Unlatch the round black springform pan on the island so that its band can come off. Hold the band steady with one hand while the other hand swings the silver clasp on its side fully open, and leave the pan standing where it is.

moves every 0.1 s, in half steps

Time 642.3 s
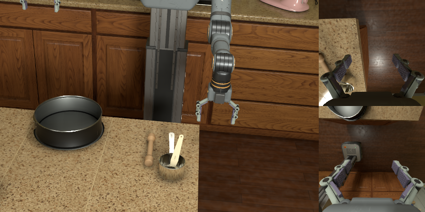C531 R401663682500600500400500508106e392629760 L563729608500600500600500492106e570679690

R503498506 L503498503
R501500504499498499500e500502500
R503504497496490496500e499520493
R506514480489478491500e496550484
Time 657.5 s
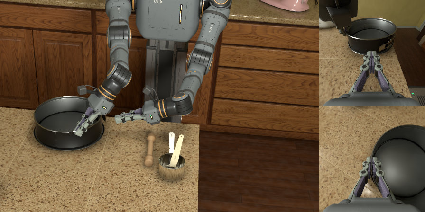C531 R447731588444578472455500589002e473687686 L478734614406534504504500600000e554711691

L461510508
L456514508
L461512508497502500500
L471508510
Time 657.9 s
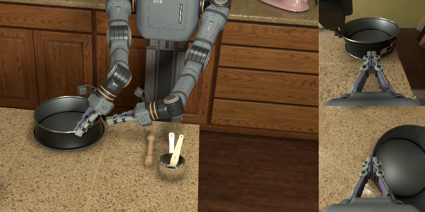C531 R447731588445578472455500589002e473687686 L471737614406533505505500600000e551707689

L484502521
L491500535500500500500
L498498542500502500500
L504496540500504500500
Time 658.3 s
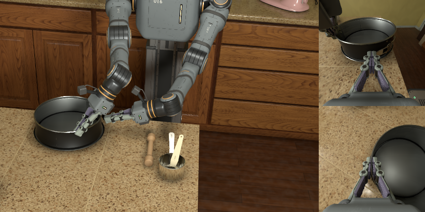C531 R447731589445579472455499589002e473687686 L469737618406534505505501600000e549712693

L513496532500510500500
L516498529501516501500
L520498528501520501500
L520498531501524501500
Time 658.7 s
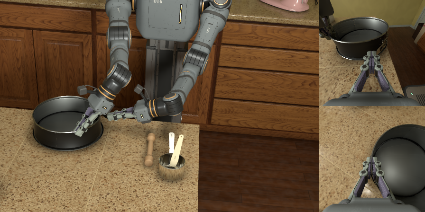C531 R447731588445578472454499589003e473688686 L472737622407534512513501599000e549713694

L521498535500524500500
L520498536500526500500
L518496538500526500500
L515496537500526500500
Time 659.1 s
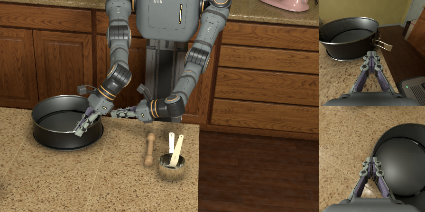C531 R447731588445578472455500589003e473687686 L475737627409533526527500596000e551711691

L510496529500518500500
hold
hold
hold
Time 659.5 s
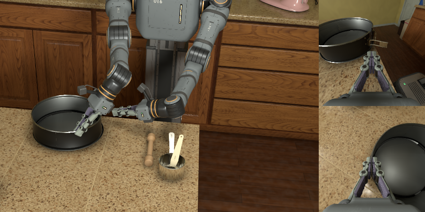C531 R447731588445578472455500589002e473687686 L475737630411533531533500594000e551708690

L503496506
hold
L514494501
L536492494
R505496512501494501500 L560482486500500500540
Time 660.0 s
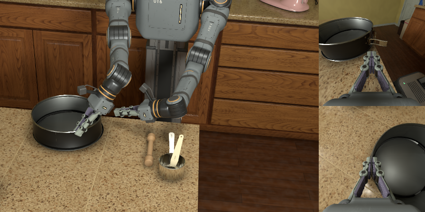C531 R447731588445578472455500589002e473687686 L479737628411534531533500594000e552708689

R515494516501486501500 L582470479500500500540
R527496521501476501500 L595456473500500500540
R537494528501466501500 L597446473500502500540
R540494534501460501500 L587446477500502500540
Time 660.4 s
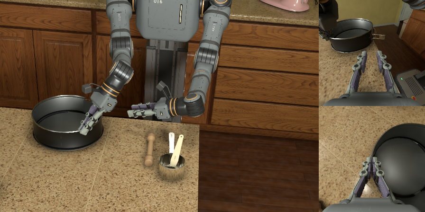C531 R452731591450578464441500581002e475701691 L494730623411534531533500594035e559707687

R539494537500456500500 L571450483500500500540
R535494538501456501500 L549464491500500500540
R531496540501456501500 L524478497499500501540
R527496541501456501500 L508490503500500500536
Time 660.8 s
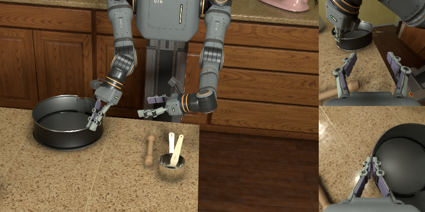C531 R458731597461578451422500562002e478715700 L502725621411534531533500594091e564704684

R525498542501456501500 L501496504500500500500
R522496545501456501500
R521496546501456501500
R516496547501456501500
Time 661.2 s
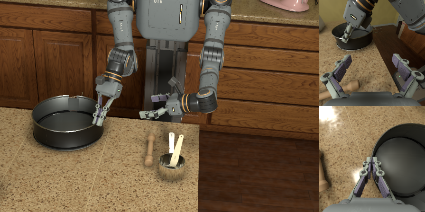C531 R462730604476578443408500539002e479725708 L502724621411534531533500594106e564704684

R514496547501456501500
R509496549501454501500
R506496548501454501500
R505496550501454501500
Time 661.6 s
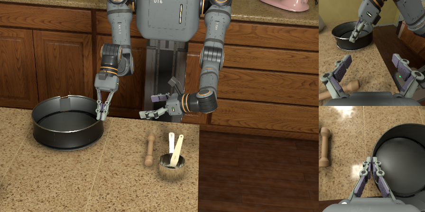C531 R463730612492578438401500512002e475731714 L502724621411534531533500594106e564704684

R502498550500456500500
R498498548500456503500
R494498549500456503500
R491496549500454503500
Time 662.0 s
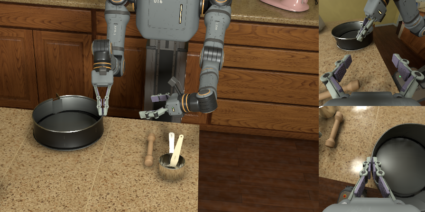C531 R463731620509578438401500486002e465735720 L502724621411534531533500594106e564704684

R488496549501454501500
R484496547500454500500
R480496546501456501500
R477496546499456501500
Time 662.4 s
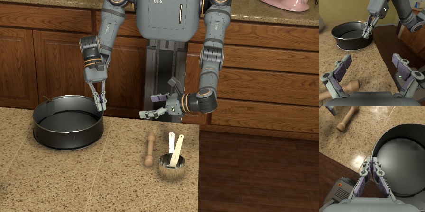C531 R461730628526578443409500459003e448736725 L502724621411534531533500594106e564704684

R474498543500456503500
R473498541500456503500
R470496538501456501500
R467496538500456500500
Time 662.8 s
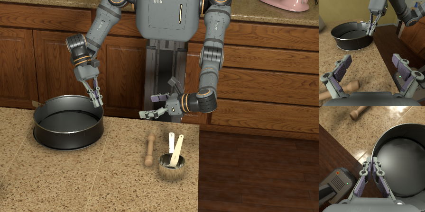C531 R456731635540578452423500436003e432731730 L501724621411534531533500594106e564704684

R463496537500454500500
R463496534499456501500
R460498531499456501500
R461498528499456501500
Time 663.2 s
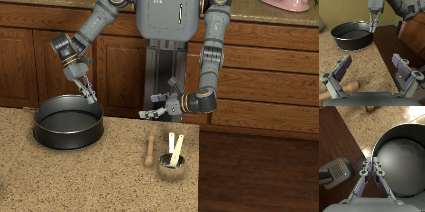C531 R450730641552578465444500417002e421725732 L501724621411534531533500594106e564704684

R458498525499456501500
R462498521499460501500
R468496516499466501500
R480496510499478501500
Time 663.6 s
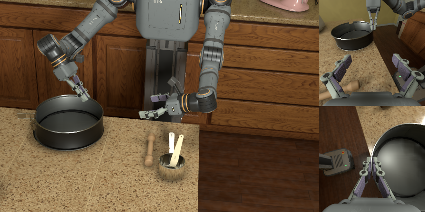C531 R443730644559578478464500407002e418721730 L501724621411534531533500594106e564704684

R490496507499488501500
hold
hold
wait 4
R503496500
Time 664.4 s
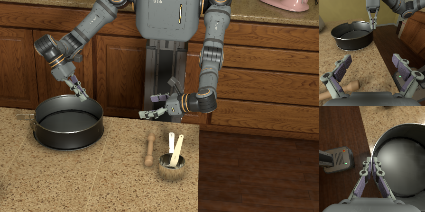C531 R442730644559578480467500406002e418720729 L501724621411534531533500594106e564704684

hold
hold
hold
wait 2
R503498503499500501534
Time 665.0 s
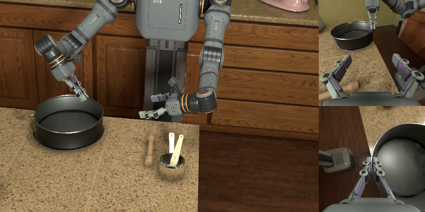C531 R442730644559578480467500406002e418720729 L501724621411534531533500594106e564704684

hold
hold
hold
hold
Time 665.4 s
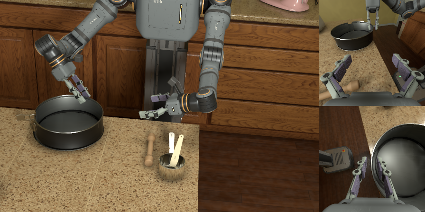C531 R442730644559578479467500406034e418720729 L501724621411534531533500594106e564704684

hold
R500494503
R501474504
R503448506500500500540
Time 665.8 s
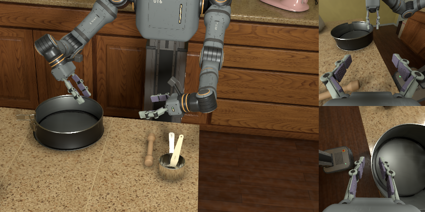C531 R442730644559578479467500406040e418720729 L501724621411534531533500594106e564704684

R505420514500500500540
R509402527500500500540
R513400550500500500540
R515404570500500500540
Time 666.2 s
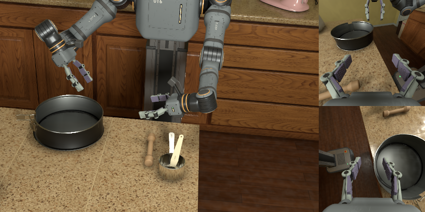C531 R443715647559578479467499406068e414714728 L501724621411534531533500594106e564704684

R519414586500500500538
R520422590
R519436580
R517452563
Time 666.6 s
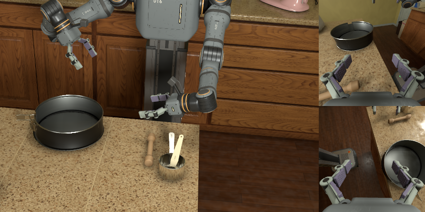C531 R446701661558579478466499406106e402703739 L501724621411534531533500594106e564704684

R512470540
hold
hold
hold
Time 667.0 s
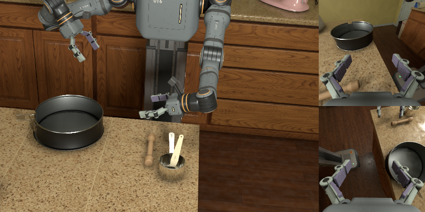C531 R447698666558578479467499406106e397695745 L502724621411534531533500594106e564704684

hold
hold
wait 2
R500500506
hold
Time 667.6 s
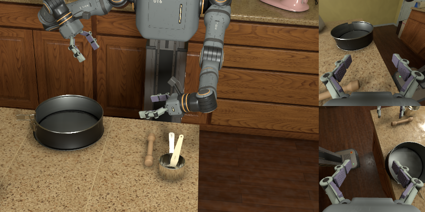C531 R447698665559578479467499406106e397695745 L501724621411534531533500594106e564704684

hold
hold
hold
hold
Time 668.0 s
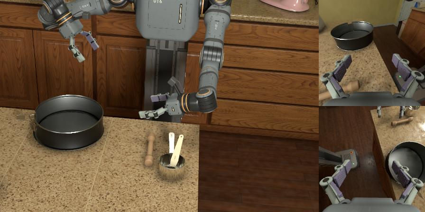C531 R447698666559578479467499406106e397695746 L501724621411534531533500594106e564704684

hold
hold
hold
hold
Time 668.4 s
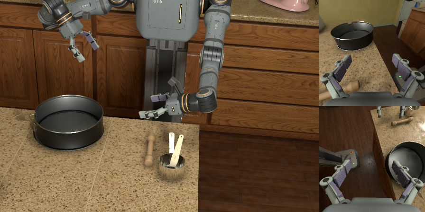C531 R447698666559578479467499406106e397695746 L501724621411534531533500594106e564704684

hold
hold
hold
hold
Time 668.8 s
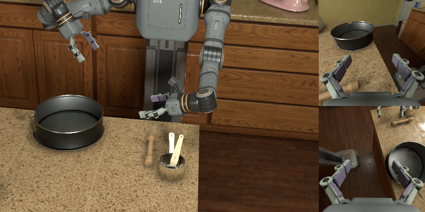C531 R447698666559578479467499406106e397695746 L501724621411534531533500594106e564704684

done
